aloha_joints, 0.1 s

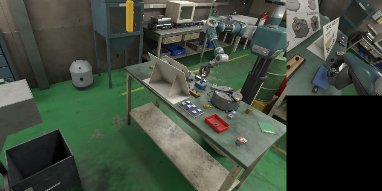R joints 97 29 -124 107 -103 95 -14, 470 -159 942, -1 0 -100, 6 -100 0, 29, tips 16 23 124, 23 66 126, 5 67 124, -10 43 56, -22 42 51. Torso joints 780. Base. Camera 1586 723 1618, -42 -70 -58, -88 47 6
[1.690, 0.500, -2.169, 1.860, -1.797, 1.654, -0.252, 0.30, 0.016, 0.023, 0.124, 0.023, 0.066, 0.126, 0.005, 0.067, 0.124, -0.010, 0.043, 0.056, -0.022, 0.042, 0.051, 0.780, 0.000, 0.000, 0.000]

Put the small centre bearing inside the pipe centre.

[1.732, 0.509, -2.160, 1.888, -1.766, 1.673, -0.259, 0.51, 0.015, 0.012, 0.124, 0.023, 0.079, 0.126, 0.006, 0.080, 0.125, -0.010, 0.041, 0.062, -0.022, 0.042, 0.054, 0.784, 0.000, 0.000, 0.000]
